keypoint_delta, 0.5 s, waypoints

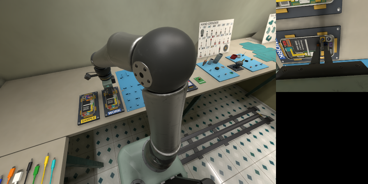R -176 454 389, 0 100 0, -33 0 94, 10. Camera 484, 0 76 65, 100 0 0

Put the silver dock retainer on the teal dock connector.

R558495526508499499491499504
